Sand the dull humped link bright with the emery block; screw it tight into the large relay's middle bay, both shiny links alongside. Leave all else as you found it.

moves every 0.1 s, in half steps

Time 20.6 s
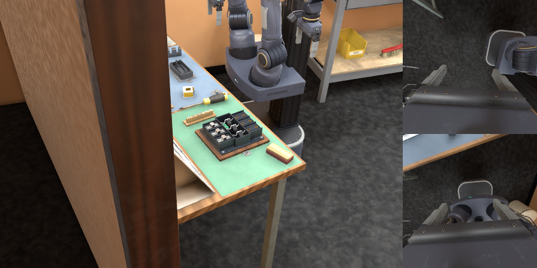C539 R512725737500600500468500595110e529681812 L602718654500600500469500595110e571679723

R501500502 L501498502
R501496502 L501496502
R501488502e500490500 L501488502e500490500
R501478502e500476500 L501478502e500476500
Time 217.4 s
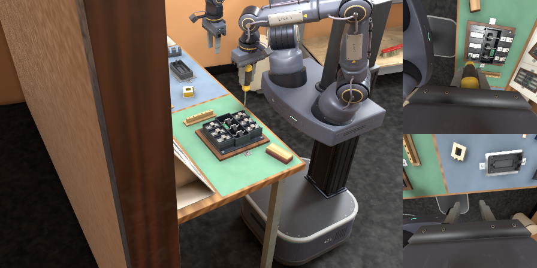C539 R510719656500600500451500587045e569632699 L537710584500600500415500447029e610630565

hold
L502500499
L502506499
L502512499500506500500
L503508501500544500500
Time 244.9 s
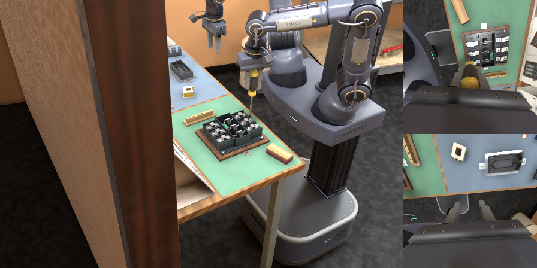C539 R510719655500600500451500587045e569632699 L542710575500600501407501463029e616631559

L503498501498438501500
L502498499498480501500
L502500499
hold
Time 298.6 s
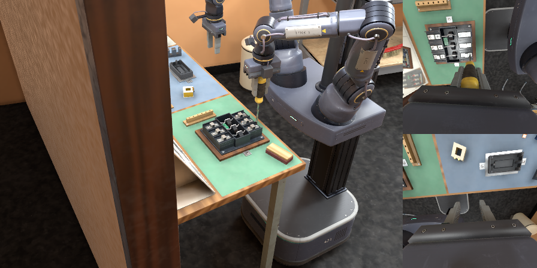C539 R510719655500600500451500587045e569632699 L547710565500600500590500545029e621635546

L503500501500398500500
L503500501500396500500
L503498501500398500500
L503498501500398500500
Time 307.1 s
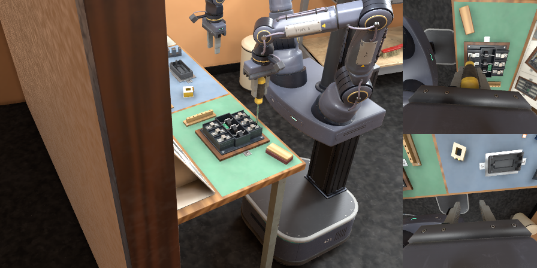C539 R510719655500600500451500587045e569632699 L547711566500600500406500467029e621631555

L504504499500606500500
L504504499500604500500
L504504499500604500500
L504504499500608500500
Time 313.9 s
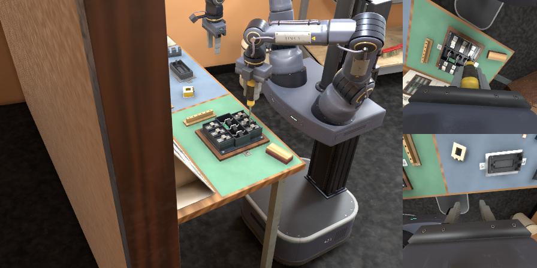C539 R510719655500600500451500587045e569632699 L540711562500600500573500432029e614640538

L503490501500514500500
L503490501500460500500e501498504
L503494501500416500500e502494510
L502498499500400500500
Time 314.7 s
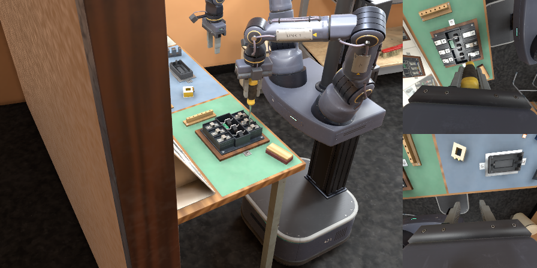C539 R510719655500600500451500587045e569632699 L540709562500600500596500528029e615637543

L504498500500396500500
L503498501500396500500
L503498501500398500500
L503498501500398500500
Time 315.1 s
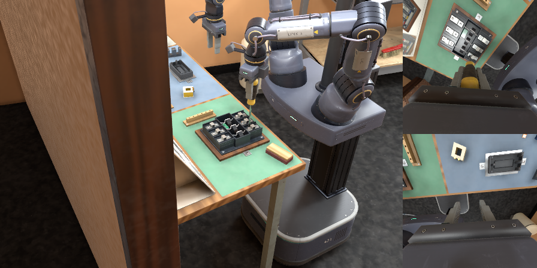C539 R510719655500600500451500587045e569632699 L540709562500600500548500588029e616635546

L503498501500396500500
L503498501500394500500
L503498501500396500500
L503498501500396500500
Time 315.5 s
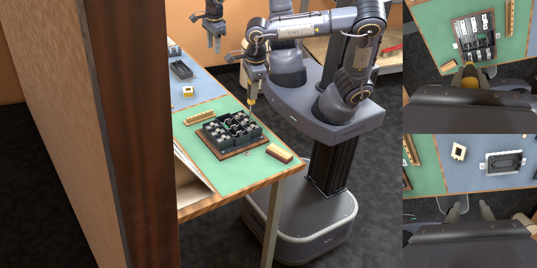C539 R510719655500600500451500587045e569632699 L540709562500600500470500595029e616634550

L501498502500396500500
L501498502500394500500
L503498501500396500500
L503498501500396500500
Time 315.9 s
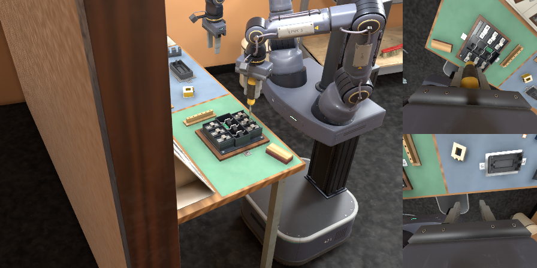C539 R510719655500600500451500587045e569632699 L540709562500600500411500545029e616633552

L501500502500396500500e498498505
L501500502498396501500
L500498500498394501500
L501496502501396502500
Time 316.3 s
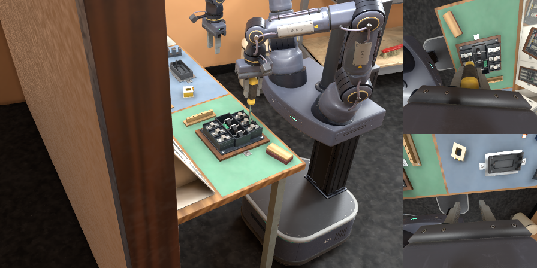C539 R510719655500600500451500587045e569632699 L540709562500600500405500468029e616632555

L500498500501404502500
L502500499500438500500
hold
L503498501
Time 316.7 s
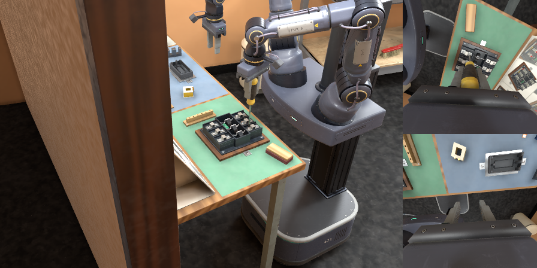C539 R510719655500600500451500587045e569632699 L540709562500600500430500429029e616632556

L503498501500500500500
hold
hold
L502506499
L504512499500506500500
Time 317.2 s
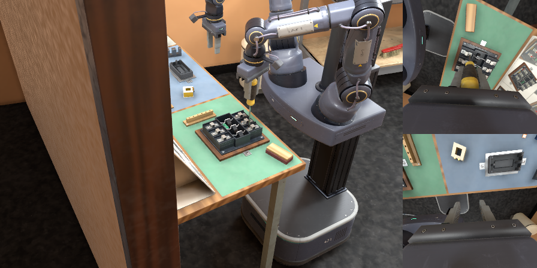C539 R510719655500600500451500587045e569632699 L540710562500600500429500429029e615632556

L504508499500544500500
L504504500500584500500
L504504500500600500500
L504504500500606500500
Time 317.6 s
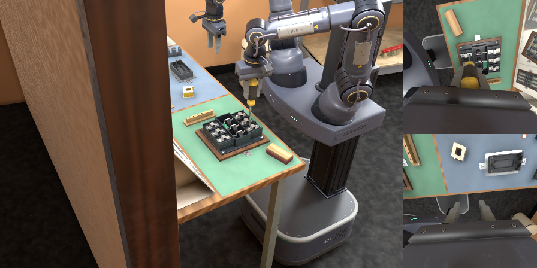C539 R510719655500600500451500587045e569632699 L540711562500600500402500482029e615632554

L504504499500608500500
L504504499500606500500
L504504499500604500500
L504504499500606500500
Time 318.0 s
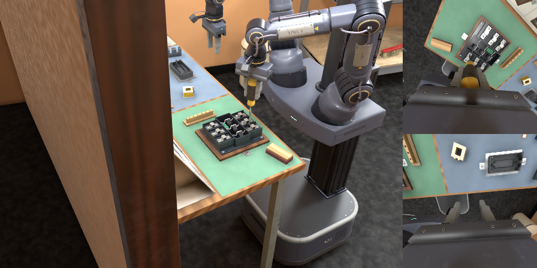C539 R510719655500600500451500587045e569632699 L540711562500600500419500558029e616633552

L502504499500606500500
L502504499500606500500e496510480
L502504499500604500500
L502504499500604500500
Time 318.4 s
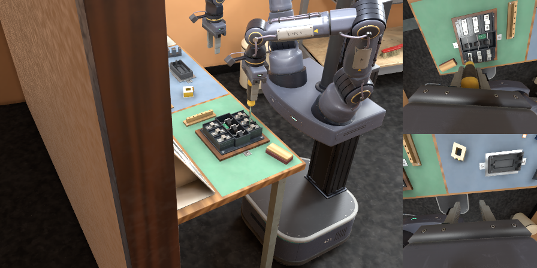C539 R510719655500600500451500587045e569632699 L540711562500600500485500599029e615635548

L502504499500606500500
L502504499500606500500
L502504499500606500500
L502504499500604500500
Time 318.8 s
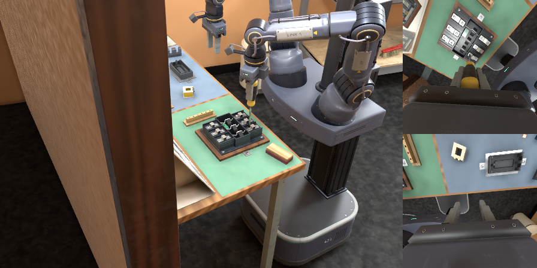C539 R510719655500600500451500587045e569632699 L540711562500600499560500580029e615636546

L502504499500608500500
L502504499501606502500
L500504500502606499500
L500504500500606500500
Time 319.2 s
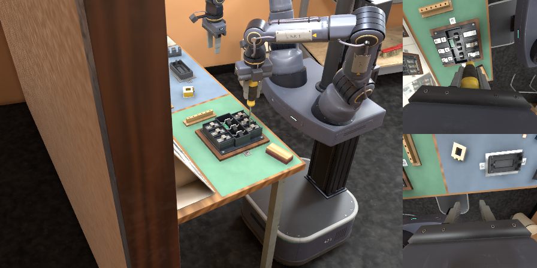C539 R510719655500600500451500587045e569632699 L540711562501600500599499512029e614638543

L501504502501606502500
L503504501501604502500e497516475
L501504502500604500500
L501504502502596499500
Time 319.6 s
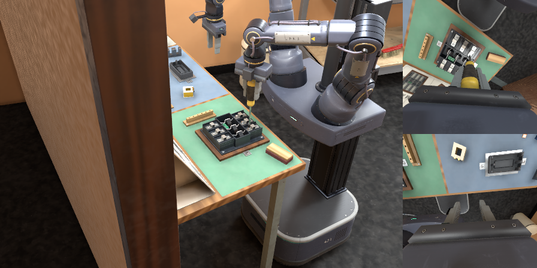C539 R510719655500600500451500587045e569632699 L540711562500600499579499439029e613641538

L503498501503562501500
L503490501503516501500
L503490501500460500500
L503494501500418500500
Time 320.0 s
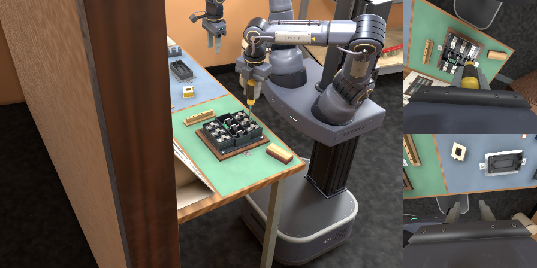C539 R510719655500600500451500587045e569633699 L540710562500600500582500443029e614641538

L502498499500400500500
L504498499500398500500
L504498499500398500500
L504498500498396501500
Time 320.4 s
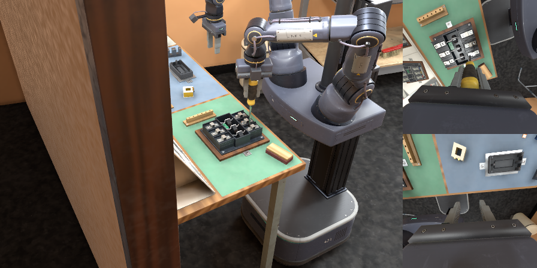C539 R510719655500600500451500587045e569633699 L540709561500600500598500518029e615638542

L503498501500396500500
L503498501500396500500
L503498501500396500500
L503498501500398500500
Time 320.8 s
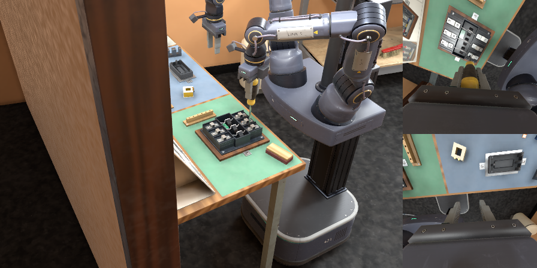C539 R510719655500600500451500587045e569632699 L540709562500600500556500583029e615636546

L504498500500396500500
L503500501500394500500
L503500501500396500500
L503498501500398500500
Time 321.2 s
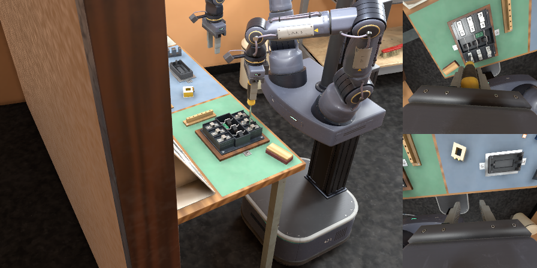C539 R510719655500600500451500587045e569632699 L540710562500600500480500598029e616634549

L503498501500394500500
L501498502500394500500
L501498502500396500500e500498504
L503498501500396500500
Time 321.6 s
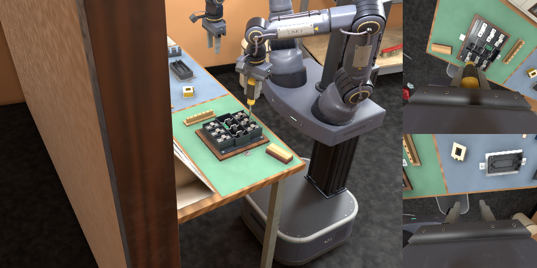C539 R510719655500600500451500587045e569632699 L540710562501600500416500554029e616634551

L502498499500396500500
L501498502498398501500
L501498502498394501500
L503498501501396502500
